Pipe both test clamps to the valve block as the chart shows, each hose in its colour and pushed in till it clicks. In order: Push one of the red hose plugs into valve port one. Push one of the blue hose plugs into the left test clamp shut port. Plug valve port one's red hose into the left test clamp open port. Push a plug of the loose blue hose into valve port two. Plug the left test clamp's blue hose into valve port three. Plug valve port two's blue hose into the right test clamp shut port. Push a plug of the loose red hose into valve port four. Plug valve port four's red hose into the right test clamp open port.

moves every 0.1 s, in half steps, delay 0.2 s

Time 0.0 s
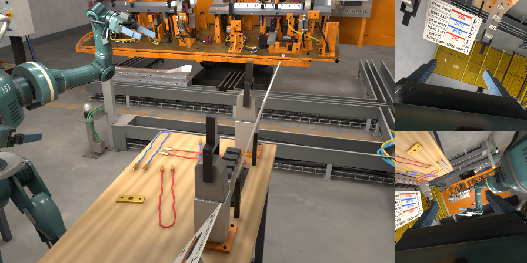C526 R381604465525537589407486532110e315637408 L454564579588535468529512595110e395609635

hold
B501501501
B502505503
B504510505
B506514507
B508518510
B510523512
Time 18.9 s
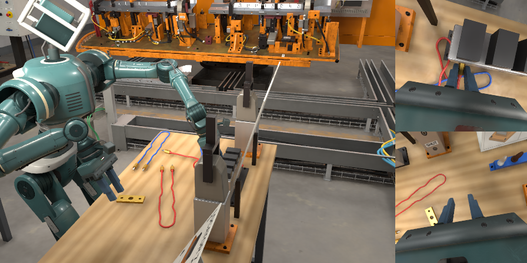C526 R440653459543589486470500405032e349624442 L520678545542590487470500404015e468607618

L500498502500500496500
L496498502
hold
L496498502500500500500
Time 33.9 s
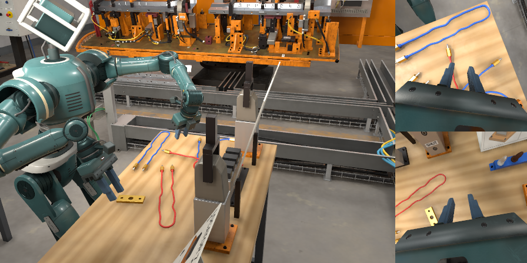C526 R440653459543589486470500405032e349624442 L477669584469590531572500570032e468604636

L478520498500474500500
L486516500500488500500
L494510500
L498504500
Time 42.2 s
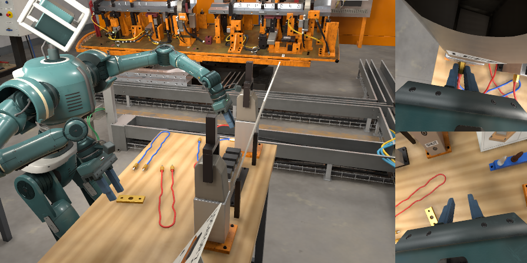C526 R440653459543589486470500405032e349624442 L535662594541590487470500405015e462599655

hold
hold
L498498502500500500517
hold
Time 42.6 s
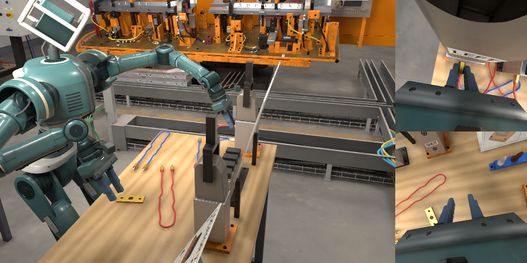C526 R440653459543589486470500405032e349624442 L535662594543589487470500405015e462599656

hold
hold
hold
hold
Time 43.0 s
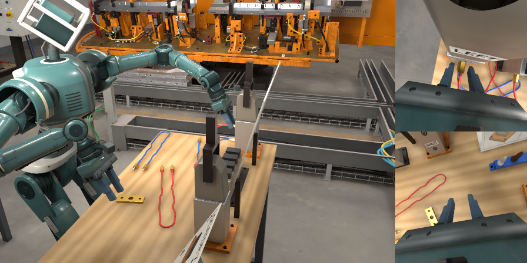C526 R440653459543589486470500405032e349624442 L534662594543589487470500405032e462599656

L496498500
L482482500
L462468499500502500500
L436464493500516500500
L414472484502530500500
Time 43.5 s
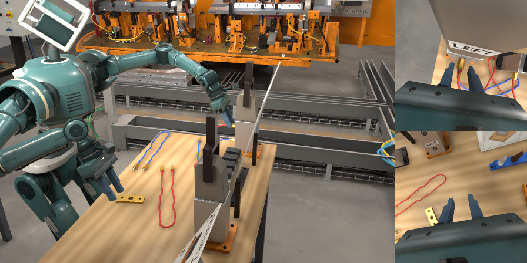C526 R440653459543589486470500405032e349624442 L530658594543589486470500405032e460597659

L400482476500542500500
L391492470500548500500
L387502466500550502500
L387508464500552502500e482500528
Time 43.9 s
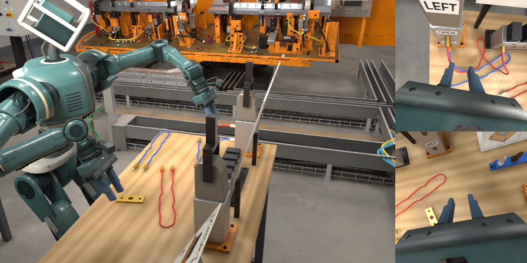C526 R440653459543589486470500405032e349624442 L510654590538589475445501417032e455596669

L387514464500552502500e486500520
L385518464500552500500e490504516
L387520464500552500500
L389524464500554502500
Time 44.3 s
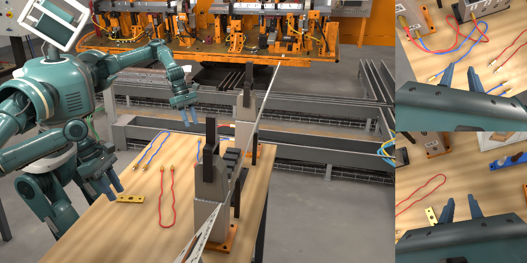C526 R440653459543589486470500405032e349624442 L488656583528589465420501439032e452596673

L391528464500554502500
L391530462500552500500
L393532462500552500500e523506468
L395536464500552502500e527506458
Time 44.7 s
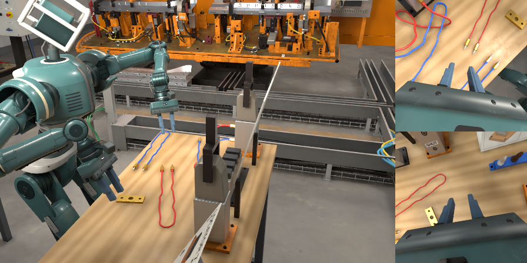C526 R440653459543589486470500405032e349624442 L464661575512589457403501475032e452598673

L407536466500548502500
L423536469500540500500
L446532475500528500500
L464528481500516500500
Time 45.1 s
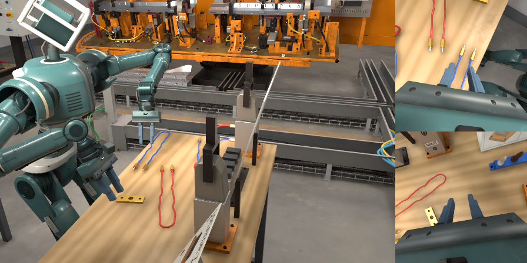C526 R440653459543589486470500405032e349624442 L443669568496589455401501511032e458600665

L482518490500508500500
L492510494
hold
L500502500
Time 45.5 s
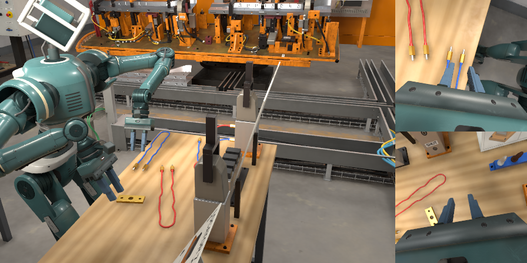C526 R440653459543589486470500405032e349624442 L437674564491589456403501523032e462603658

hold
hold
L498516494
L496532486
L494542480500500502500
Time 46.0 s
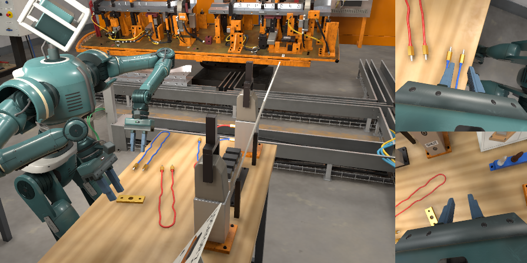C526 R440653459543589486470500405032e349624442 L436674564491589456403501522032e462604657

L492546480
L492544482
L494534486
L498522490
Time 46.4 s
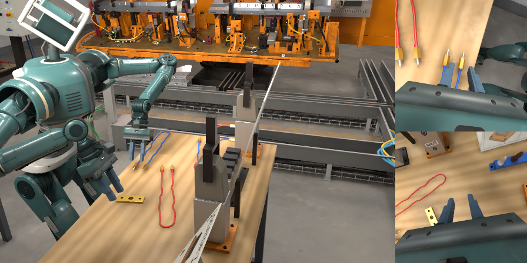C526 R440653459543589486470500405032e349624442 L435684560490589456403500522032e464609652

L500512494
L500506496
L500506498500500500468
hold
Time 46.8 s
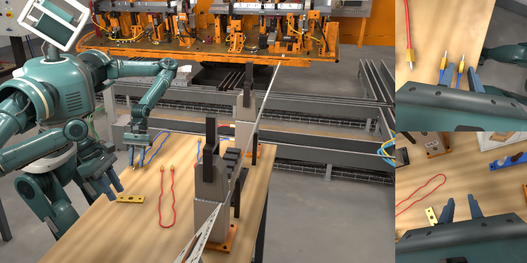C526 R440653459543589486470500405032e349624442 L434687558490589456403500522032e465613649

hold
hold
hold
hold
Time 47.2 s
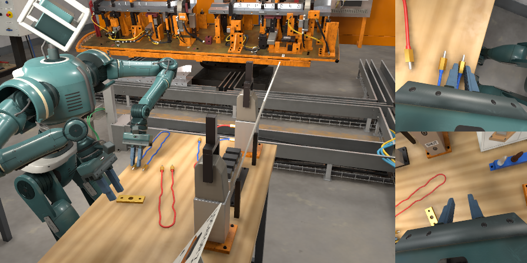C526 R440653459543589486470500405032e349624442 L434687558489589456403499523015e465613648

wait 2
L504488498
L508468498500496498500
L520448492500484500500e502462502
L538438485500470500500
L562442475500452500500
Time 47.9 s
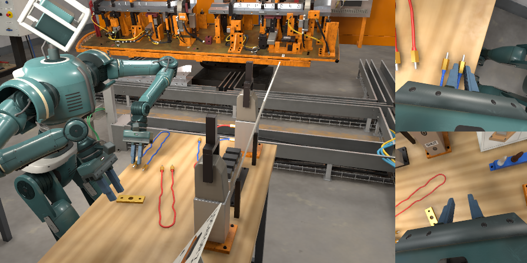C526 R440653459543589486470500405032e349625442 L436681557492589456402500517015e465609649

L583454471500438500500
L595468468500432500500
L599478468500432500500
L599488468500432500500
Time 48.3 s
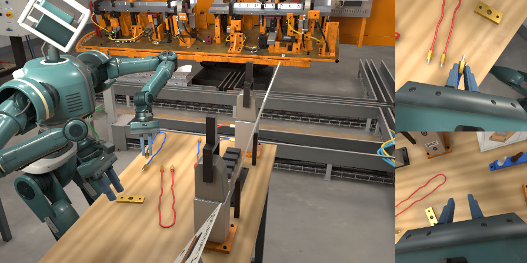C526 R440653459543589486470500405032e349625442 L450672553508589456402500482015e465605648

L601494468500432498500
L603502468500434498500
L603506468500434498500
L605512468500436500500
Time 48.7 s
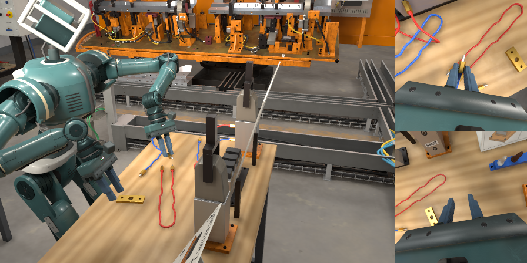C526 R440653459543589486470500405032e349625442 L475670545530590468427500432015e468605635

L605518468500442500500
L597522472500452498500
L584524475500464498500
L564522481500480498500
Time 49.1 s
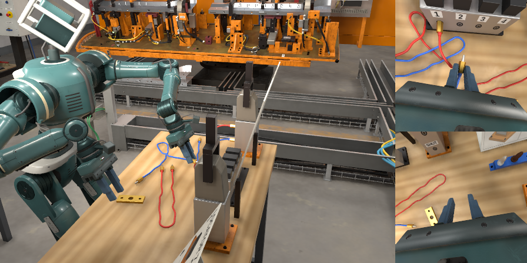C526 R440653459543589486470500405032e349625442 L494673539540590482459500409015e468608624

L544518485
L526514490
L514508496
hold
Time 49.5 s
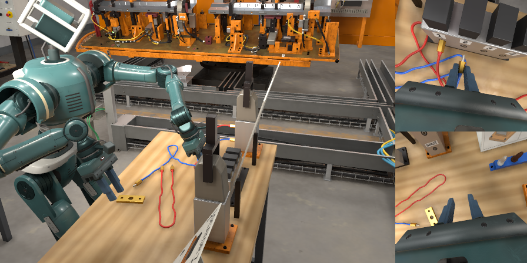C526 R440653459543589486470500405032e349625442 L507678535542590488471501404015e467612613

hold
L500500500
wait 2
L502500500
L508500502
L510500502498500498500
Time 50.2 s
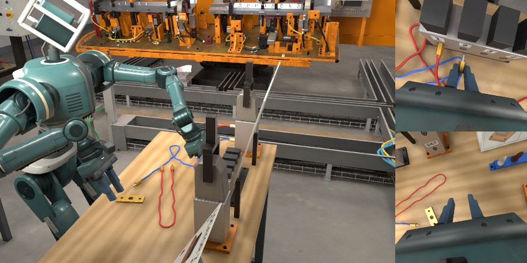C526 R440653459543589486470500405032e349625442 L508678535543590488471501404015e467612612

L512500502
L512500500
L510500498
L510500496
